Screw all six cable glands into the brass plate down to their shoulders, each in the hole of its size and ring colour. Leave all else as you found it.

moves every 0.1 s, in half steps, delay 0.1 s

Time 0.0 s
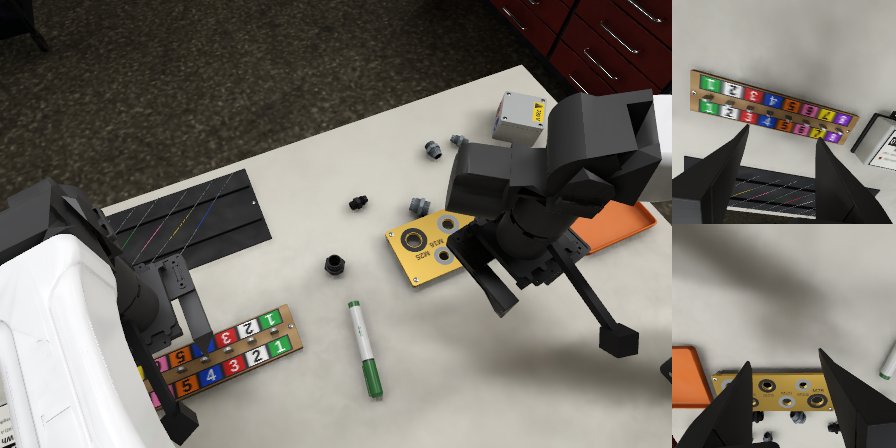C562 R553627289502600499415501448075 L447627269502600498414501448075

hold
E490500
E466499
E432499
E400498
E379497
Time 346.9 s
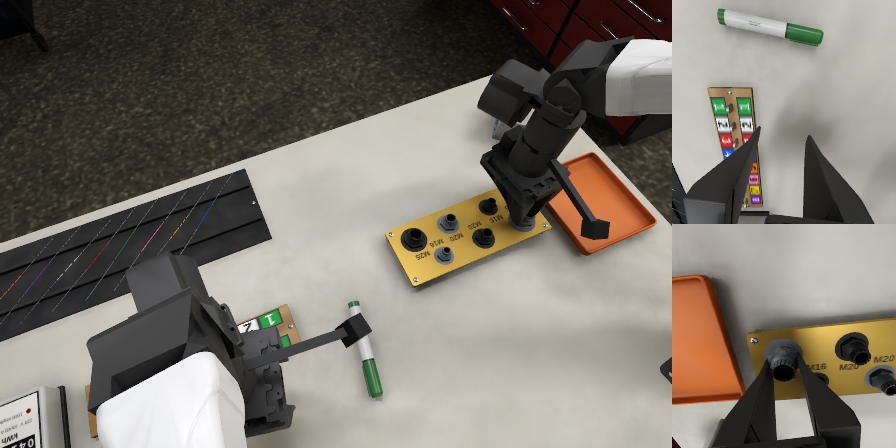C562 R569646328498600501404499473029 L480629265508600501525499403051

R499500498497622503500
R499500498497622503500
R497500497497624503500
R495500495497624505500
R495500495497614505500
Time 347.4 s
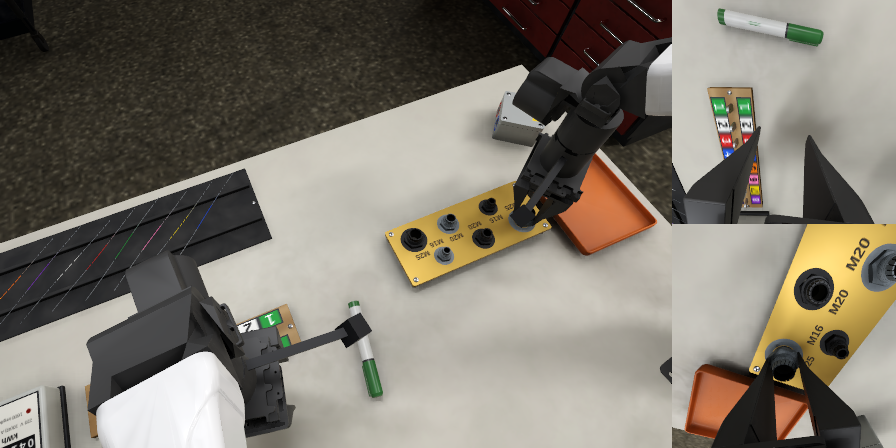C562 R569646328499600501428498570029 L480629265508600501525499403051

R496500499497576503500
R498500499499530502518
R498500501499508502500
hold
hold
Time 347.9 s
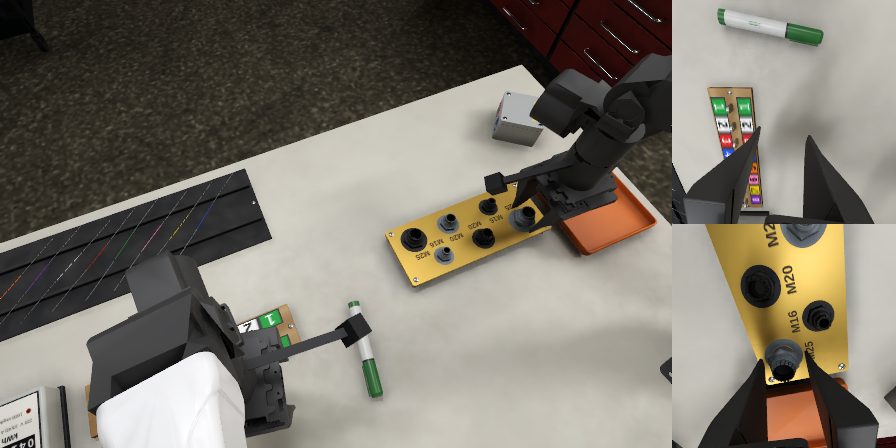C562 R569646328498600500465499594047 L480629265508600501525499403051

R498498499500492500500
R498498501500454500500
R496496501501410502500
R494498500501384502500
R496500499502378501500
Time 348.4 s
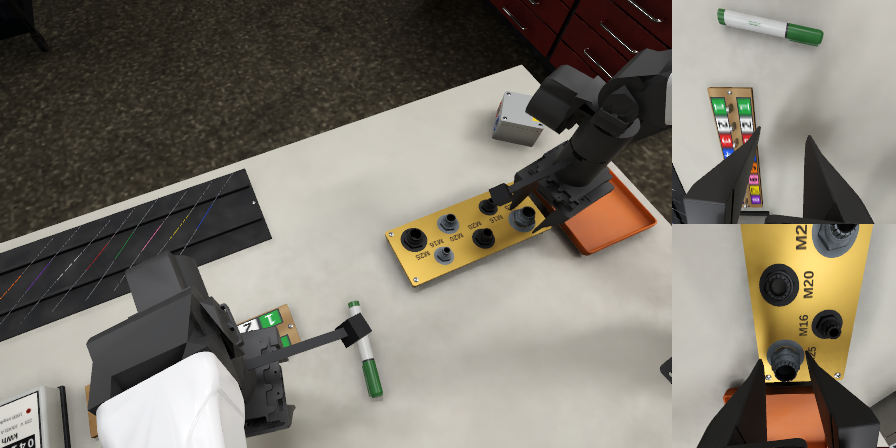C562 R569645328498600500431498572047 L480629265508600501525499403051

R498502499502378499500
R498502499502378499500
R498502499501376498500
R500504500501378498500
R500504500502378499500
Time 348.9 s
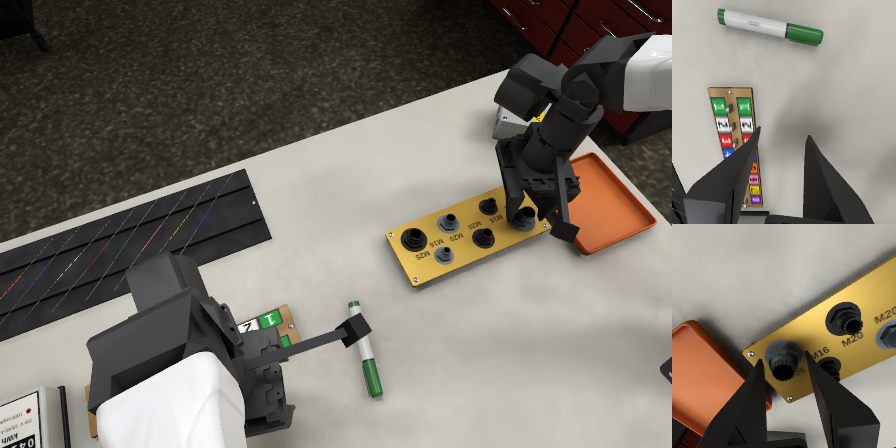C562 R569645327498600500403498476047 L480629265508600501525499403051

R499502502502378499500
R498500501504378499500
R497500503504378501500
R499500502504378501500
R502498501504376499500
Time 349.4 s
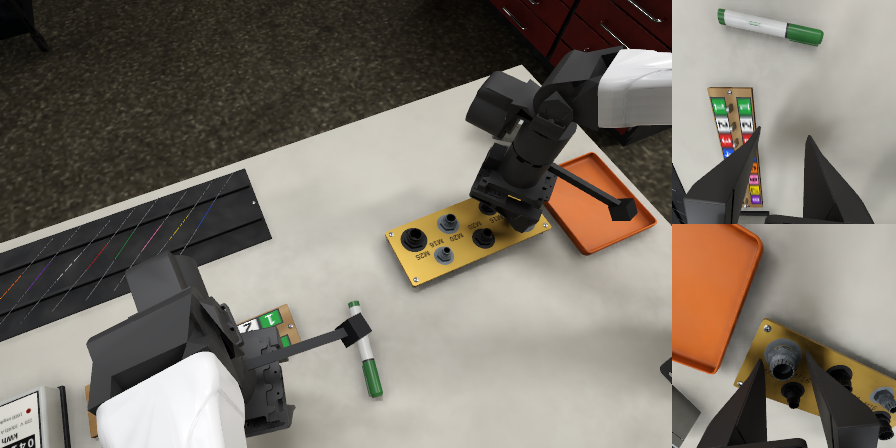C562 R569646328498600500471499404047 L480629265508600501525499403051

R502494499504376499500
R500494500506376500500
R500494500506376502500
R498496501504378501500
R498496501502380501500
